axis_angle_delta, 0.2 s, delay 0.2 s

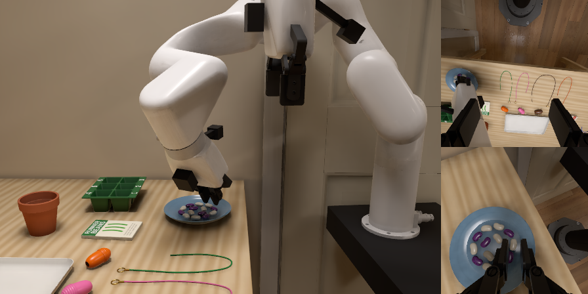R 482 -277 62, -31 -51 -81, -86 52 0, 16. L 386 -65 291, 0 0 -100, 0 100 0, 89. Camera 518 497 356, -7 -97 -25, -100 8 0

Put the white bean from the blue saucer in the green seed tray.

right position: -0.4 -1.0 -1.0; rotation: 0.53 -0.75 -0.40 0.1
left position: 0.0 0.0 0.0
